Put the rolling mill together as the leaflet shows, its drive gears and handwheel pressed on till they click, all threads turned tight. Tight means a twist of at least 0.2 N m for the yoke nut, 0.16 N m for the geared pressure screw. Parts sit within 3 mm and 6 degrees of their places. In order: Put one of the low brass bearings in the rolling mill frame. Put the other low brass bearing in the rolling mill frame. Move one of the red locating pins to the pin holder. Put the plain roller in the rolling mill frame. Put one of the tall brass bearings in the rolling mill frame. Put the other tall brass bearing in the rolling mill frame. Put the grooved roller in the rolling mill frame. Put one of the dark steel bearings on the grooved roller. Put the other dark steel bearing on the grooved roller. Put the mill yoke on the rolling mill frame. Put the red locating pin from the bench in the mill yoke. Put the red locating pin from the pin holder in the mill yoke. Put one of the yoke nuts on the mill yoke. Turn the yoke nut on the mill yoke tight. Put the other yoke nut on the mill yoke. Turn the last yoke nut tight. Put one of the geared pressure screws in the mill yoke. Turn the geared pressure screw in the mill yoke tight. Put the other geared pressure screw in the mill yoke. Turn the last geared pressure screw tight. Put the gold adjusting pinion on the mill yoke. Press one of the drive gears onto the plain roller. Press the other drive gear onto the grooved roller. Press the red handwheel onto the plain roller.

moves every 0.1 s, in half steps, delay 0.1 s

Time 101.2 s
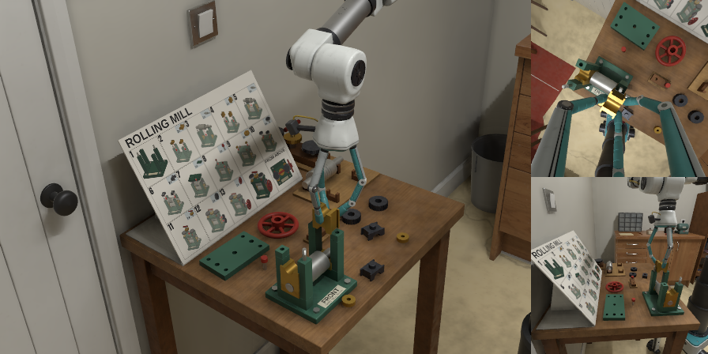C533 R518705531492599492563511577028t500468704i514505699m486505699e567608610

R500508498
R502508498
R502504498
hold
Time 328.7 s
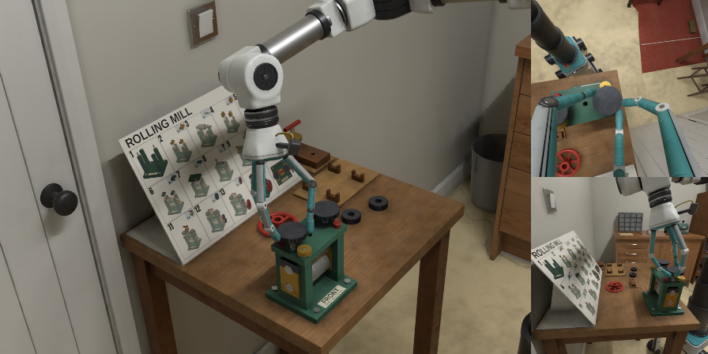C533 R493700508509595469402503482040t500443701i510504699m491505700e552615588

R502510498
hold
hold
R502496498
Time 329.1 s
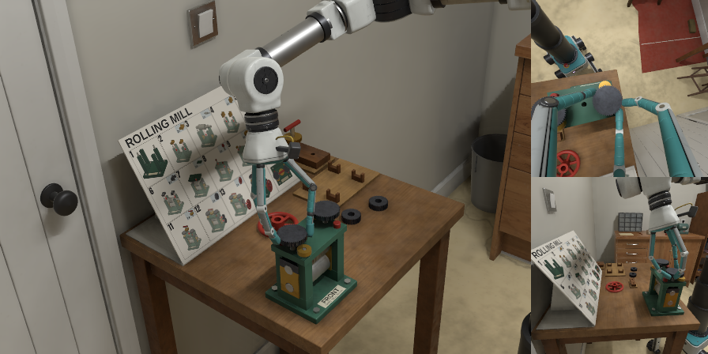C533 R493701508509595469402503483040t500443701i510504699m491505700e552615588

hold
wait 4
Rt500489499i500500501m497502500
Rt500488499i500500501m495503500
Rt500487499i500500499m494503500
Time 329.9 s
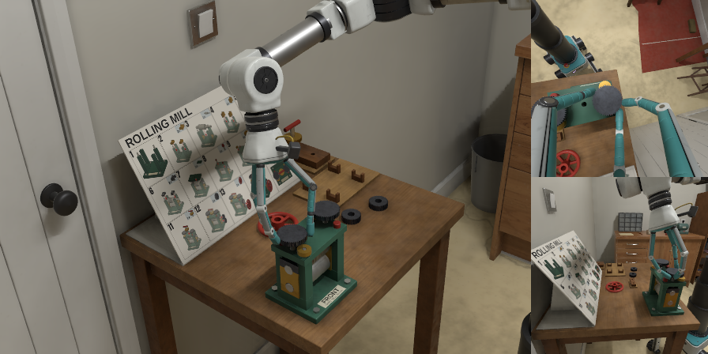C533 R493701508509595469402503483044t500439701i511505700m490506700e552615588

R502500498t500493498i499499498m498501500
Rt500500499i499497498m501499500
Rt500503500i498496498m503498500
Ri498495499
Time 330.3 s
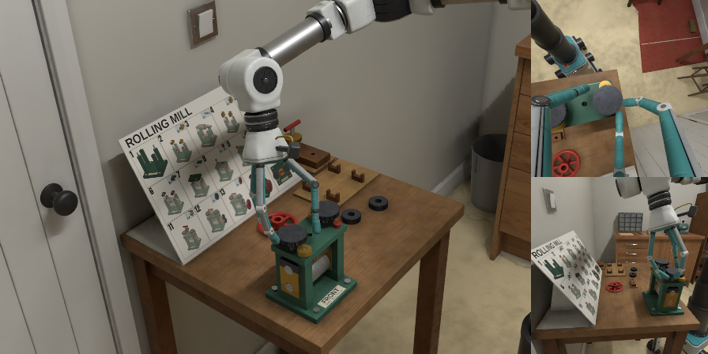C533 R493701508509595469402503482051t500431699i511505699m488507700e552615588

Rt500502500i497495499
Rt500501500i497495500
Ri497495501
hold
R504498498
Ri497496498
Ri500498498
R504494498i503499498
R500476504i504499498
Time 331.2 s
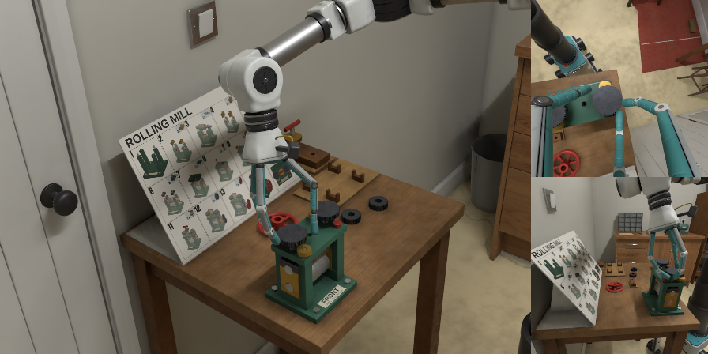C533 R493701508509595469402503482049t500433699i511505700m489506700e552615588

R500456506504494502500
R510452501517472511500i499497499
R524460494533450522500i497500500
R533476486538440525500i498502501
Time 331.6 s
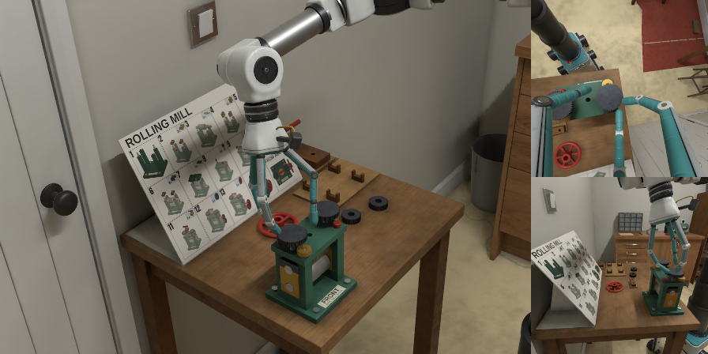C533 R494695509507597476404500472049t500433699i512503698m489506700e551610588

R533488486537444521500i499503501
R531496488533452514500
R529500492527460510500m500501500
R520500493520472507500
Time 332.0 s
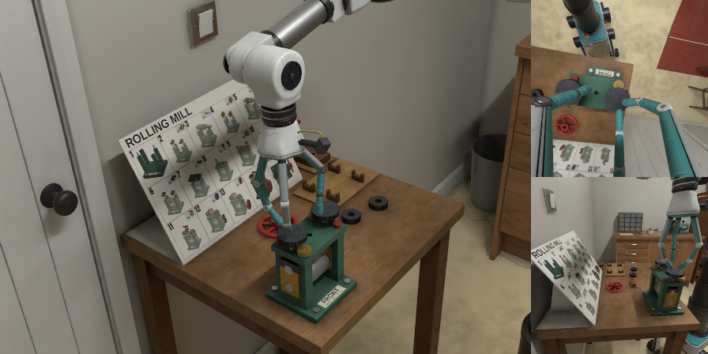C533 R498694509502600494415499448049t500433699i511506699m489506700e549603583

hold
hold
hold
hold
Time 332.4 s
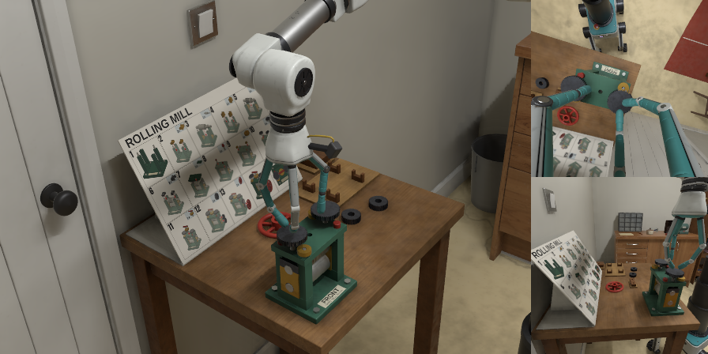C533 R499694509500600501420500440050t500433699i511506699m489507700e547601581

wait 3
R502500496
hold
hold
Rt500514501i506504500m494503500
R500498496
Rt500514500i507504500m494503499
Rt500514499i507504500m493504499
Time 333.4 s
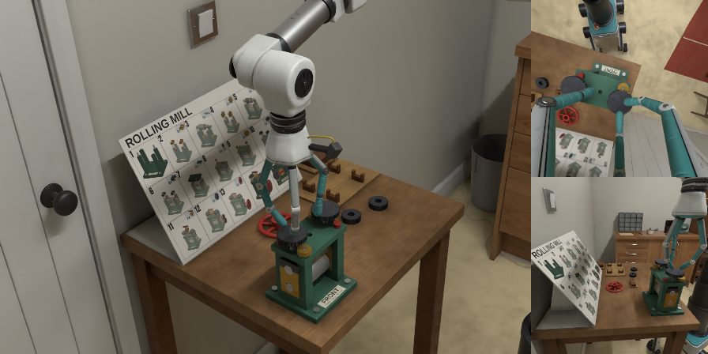C533 R499695509500600501420500440049t500446700i517510699m484510700e547601580

Rt500513499i508505500m493504500
Rt500510500i508505501m492505501
Ri508505500m491505501
Rt500502500i508504500m492505500
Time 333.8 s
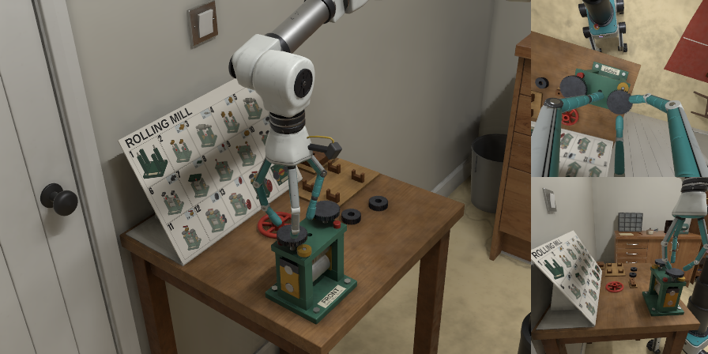C533 R499695509500600501420500440053t500461700i526515700m475515700e547601580

Rm494503500
Rm497502500
Ri501501500
hold
hold
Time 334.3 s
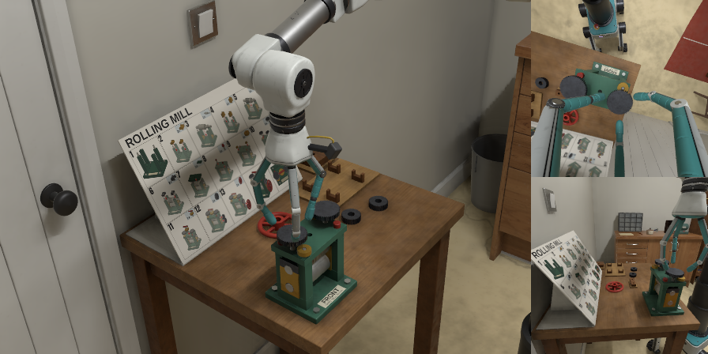C533 R499695509500600501420500440063t500462700i533519700m468519700e547601580

R502512498
R502524498
R502534498
R502532498
R502522498
